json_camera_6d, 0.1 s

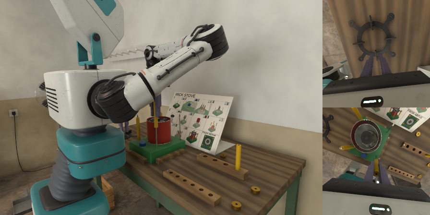R -25 28 835, 3 98 19, 81 9 -58, 16. L -227 141 1156, 3 98 18, 76 -14 64, 24. Base. Camera 398, -3 -98 -18
{"right": {"position": [-0.025, 0.028, 0.835], "rotation": [0.584, -0.170, 0.794, 0.811, 0.085, -0.578], "gripper": 0.016}, "left": {"position": [-0.227, 0.141, 1.156], "rotation": [-0.652, -0.118, 0.749, 0.758, -0.145, 0.636], "gripper": 0.024}, "base": [0.000, 0.000, 0.000]}

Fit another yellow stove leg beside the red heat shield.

{"right": {"position": [-0.023, 0.065, 0.842], "rotation": [0.584, -0.171, 0.794, 0.811, 0.085, -0.578], "gripper": 0.000}, "left": {"position": [-0.227, 0.141, 1.156], "rotation": [-0.652, -0.118, 0.749, 0.758, -0.145, 0.636], "gripper": 0.024}, "base": [0.000, 0.000, 0.000]}
